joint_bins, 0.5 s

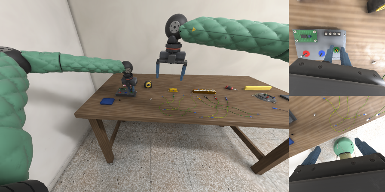R joints 111 27 -85 108 -68 97 -97, 641 33 1045, 0 0 -100, 0 -100 0, 110. L joints 118 54 -120 109 91 -69 52, 795 321 842, 26 0 -97, -1 -100 0, 22. Torso joints 447. Camera 148 27 1228, 81 23 -53, 27 -96 0

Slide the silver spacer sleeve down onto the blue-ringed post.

128 128 128 128 128 128 128 255 131 128 132 128 131 123 127 52 128
